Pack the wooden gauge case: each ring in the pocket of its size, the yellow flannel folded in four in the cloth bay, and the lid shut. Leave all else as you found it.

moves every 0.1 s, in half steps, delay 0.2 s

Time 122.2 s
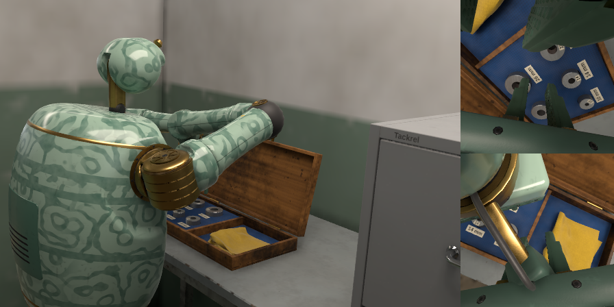C513 R492614638533584544594474479024e526554565 L484631659504599511400504507024e415578680

R517454515504470479500 L458492514498462498500
R517454515506470478500 L458492514498462500500
R517454513506472478500 L459494512496464501500
R517454515506472478500 L460492514496464499500
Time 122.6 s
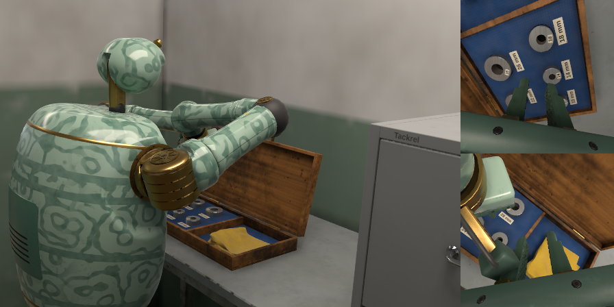C513 R496605641534578552592462496027e528552563 L476629662503599511402505483024e408577681

R515458515506472478500e519508484 L458492514498464498500
R515460515506472478500 L458494514498464500500
R517460515504470479500 L459494512498464500500
R519462517504470479500 L459492512498464498500
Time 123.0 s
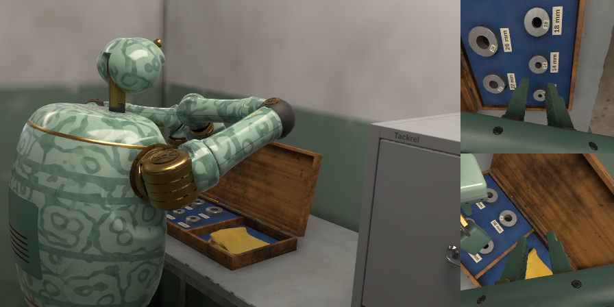C513 R499596645534570563584448514027e532552559 L467628665501600509410505457024e398574681

R520464519506472478500 L458492514498464498500
R520466519506472478500 L458492514498462498500
R520468519506470478500 L459494512498462498500
R522468518506470480500 L459494512498464500500
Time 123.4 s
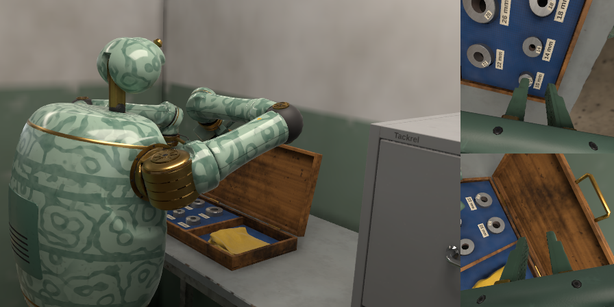C513 R503588649529563572570435529027e536554555 L458627668500600508425505433024e389573680

R529468523505474483500 L460492514498464500500
R536466530503480485500 L460492514498464498500
R553466541502488489500 L458492514498464498500
R571466552 L458492512498464498500
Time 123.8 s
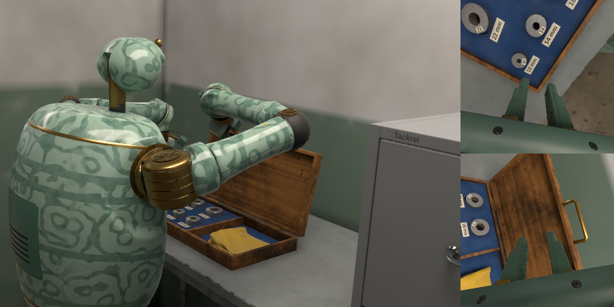C513 R509581654521557579554425539027e540557551 L449625671499600506447504415024e380573678

R579474554 L459494512496462499500
R575486551 L460494514496464501500
R559494542 L460492514498464500500
R540498529 L460492514498464498500
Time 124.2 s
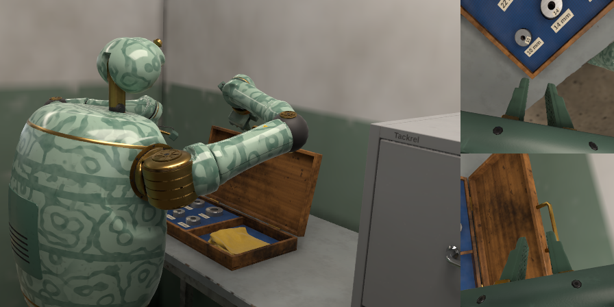C513 R524576665520556580550424541027e539559553 L440624674499600503472503404024e370574675

R519498513 L459492512498462498500
R505498503 L459492512498464498500
L461494511498466498500
L463494511498468500500
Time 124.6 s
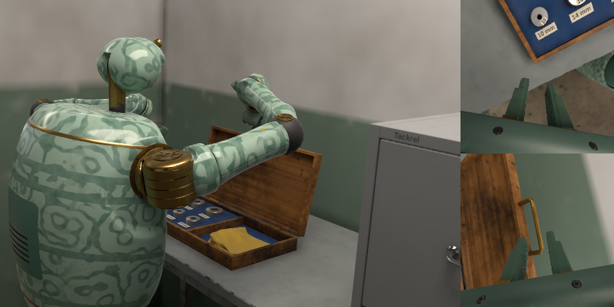C513 R532576670520556580550424541027e537561557 L431622677500600501503501400024e359575669

L471494510498474500500
L481496508500482500500
L490498502500490500500
hold
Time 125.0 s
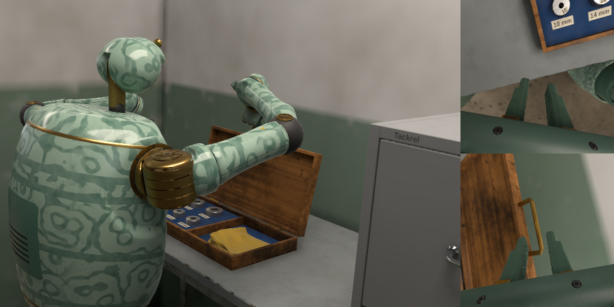C513 R531576670520556580550424541027e537561557 L424621679500600500523500403024e354576666

hold
L500500500
R498500500
R495506505502506500500
R490514512502510500500
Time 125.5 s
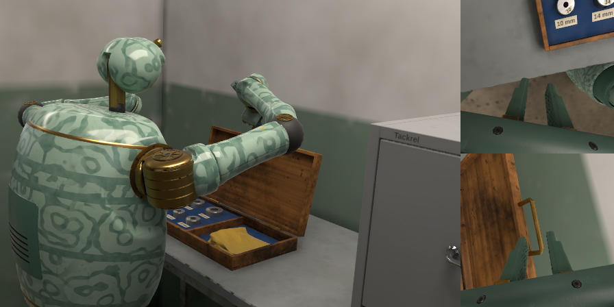C513 R532576670520556580550424541027e537561557 L424621679500600500524500403024e354577665

R487520519500512500500
R492522522500514500500
R494522523500512500500
R496520521
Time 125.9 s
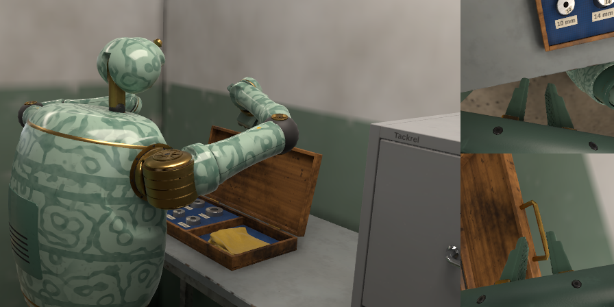C513 R530580674527555579553423536027e533562561 L424621679500600500524500403024e354577666

R502516520
R505512517
R504508509
R500502502
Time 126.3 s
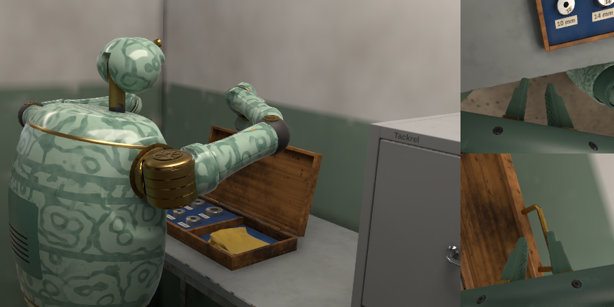C513 R530583678529556578554423535027e530563565 L424621679500600500524500403024e354577666

hold
R500498498502500500481
R500498498
hold
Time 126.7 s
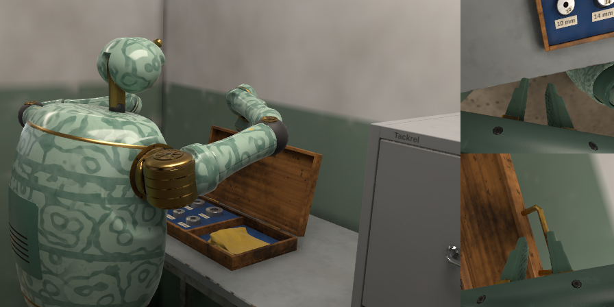C513 R530584679529555578554423534027e529564566 L424621679500600500524500403024e354577665

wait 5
R500496500
hold
hold
hold
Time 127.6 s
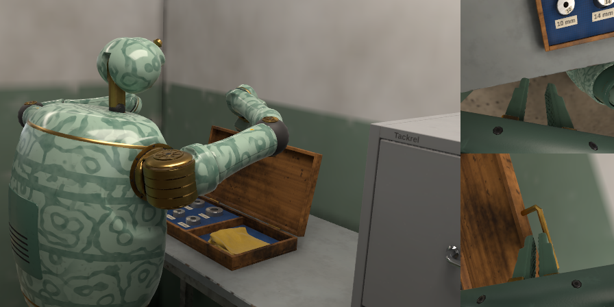C513 R530584679529555578554423534006e530564565 L424621679500600500524500403024e354577665

R486498490497500505500
R468496480493500507500
R449492465492500510500
R433490456492500512500e508476486
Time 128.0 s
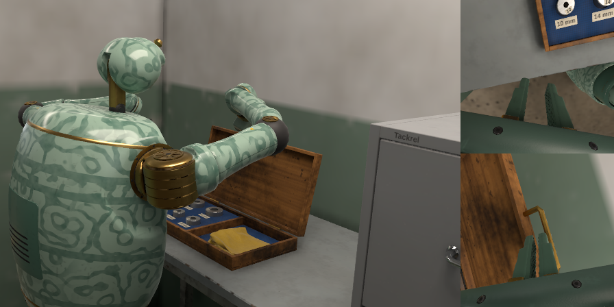C513 R528583678528557577556425535006e530564565 L424621679500600500524500403024e354577665

R421494450491500516500e506472487
R414502445489500516500e504474487
R412510443489500516500e502478489
R412516443489500516500e499476492
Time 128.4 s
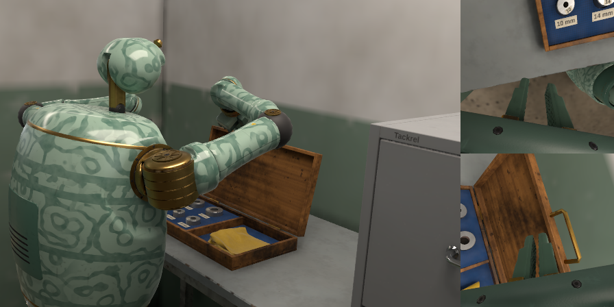C513 R513582668522564574562432539006e531559563 L424621679500600500524500403024e354577666

R414526445487498517500
R415532447487498517500
R417540447489500518500
R419546448489500518500
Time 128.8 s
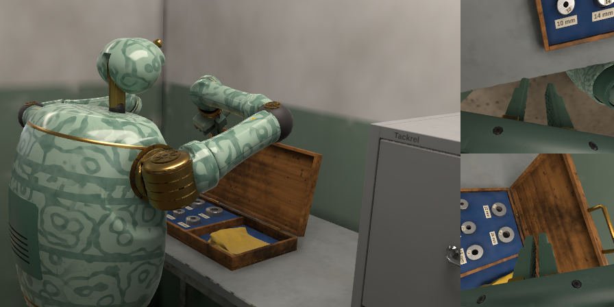C513 R493587655513572568570445545006e531554561 L424621679500600500524500403024e354577666

R423554449487500517500
R426562453487500517500
R431568456489498516500
R437572459489498516500
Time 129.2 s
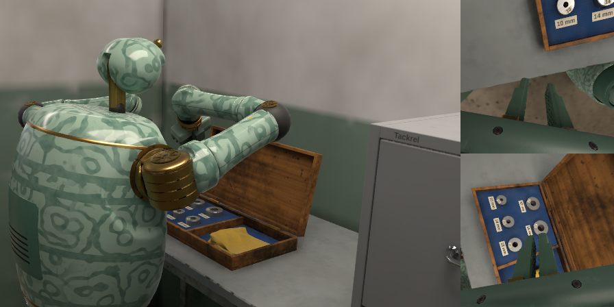C513 R476598645504579562577458548006e529555563 L424621679500600500524500403024e354577666

R442576462489500516500
R447582465489500516500
R451586469489500518500
R460588473489500516500
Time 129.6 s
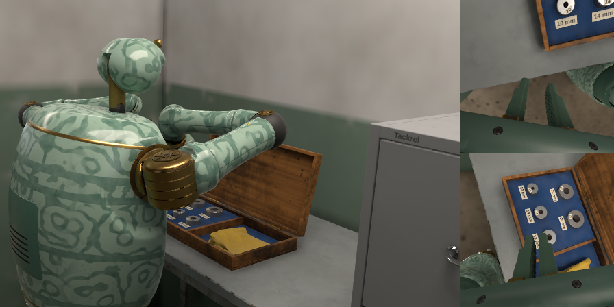C513 R463615636494583556581471551006e528563567 L424621679500600500524500403024e354577666

R467586478490498514500
R474582482490498514500
R481570485492500512500
R488558490494500509500
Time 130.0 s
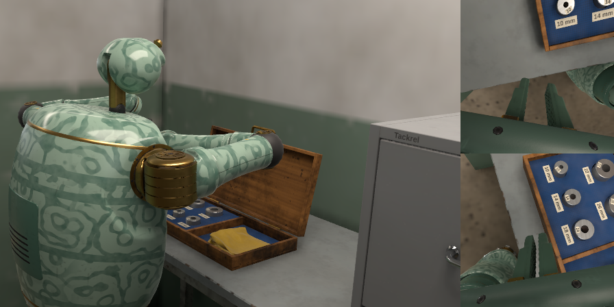C513 R456631632486585550583483553006e527573569 L424621679500600500524500403024e354577666

R493546493496500509500
R495536497497500507500
R497526496497500505500
R498518498
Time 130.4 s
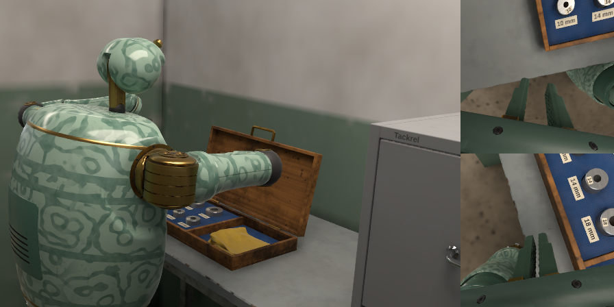C513 R454644630479586546584491554006e528584568 L424621679500600500524500403024e354577666

R498512498
R498508498498500502500
R500508498
R500508500
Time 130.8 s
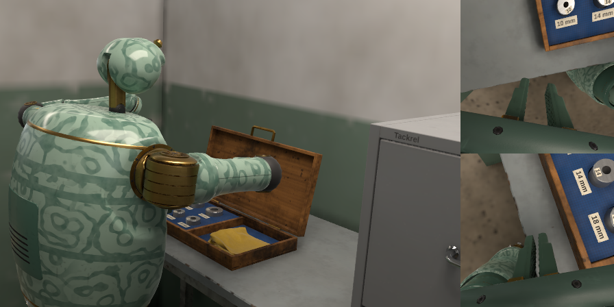C513 R453647630478587545584494554006e527588568 L424621679500600500524500403024e354577666

R500508498
R500506498500500502500
R500506500
R500506500
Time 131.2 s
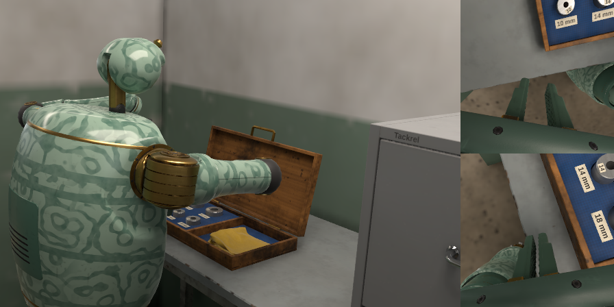C513 R453649630477587544584495554006e528590567 L424621679500600500524500403024e354577666

R498504498
hold
R500500498
hold
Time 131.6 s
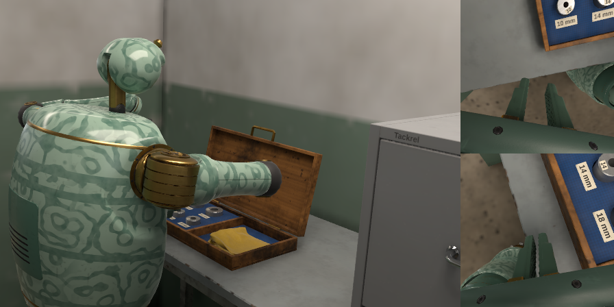C513 R453650630477586545584495554006e527591567 L424621679500600500524500403024e354577666

R500500500498500500520
hold
R500498500500500500500
hold
R502496498
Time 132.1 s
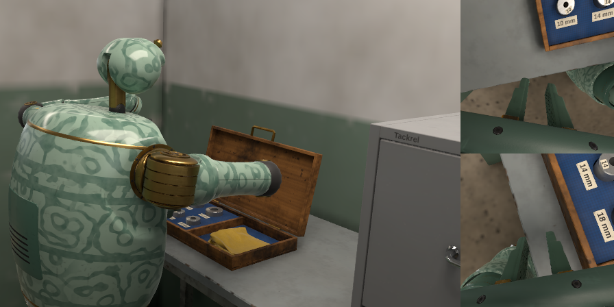C513 R453651630476587544584496554026e527591567 L424621679500600500524500403024e354577666

R504484491
R509466482
R519446470
R529432460500502500504
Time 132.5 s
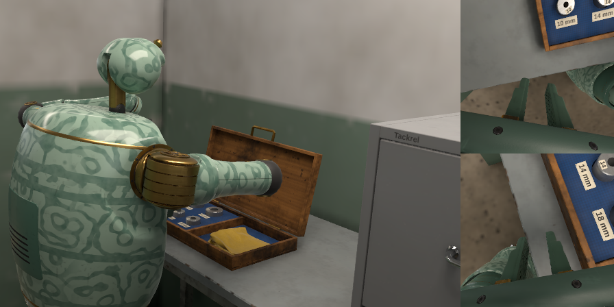C513 R454648629476587544584496554026e529588566 L424621679500600500524500403024e354577666

R547432457500514500500
R560440454500528500507
R569446454498536500500
R573450454498536500504
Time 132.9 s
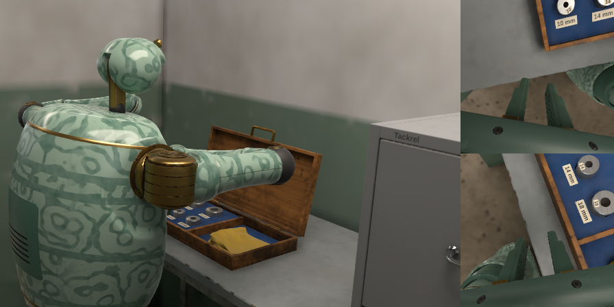C513 R460636622478586545586495550030e535579561 L424621679500600500524500403024e354577665

R571452456500534500500
R566456459500532500500
R551466470498524498500
R535478479498516498500
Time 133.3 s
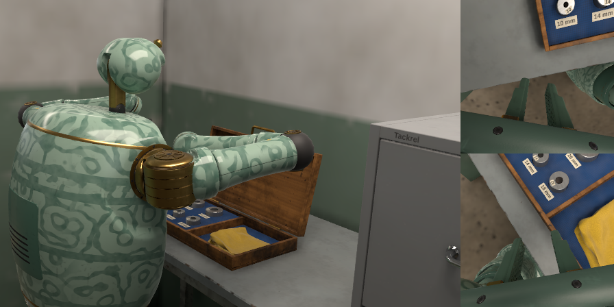C513 R477624611492586550597496524039e545565546 L424621679500600500524500403024e354577666

R518490488500510500500e505496485
R507496497500504500500
hold
hold
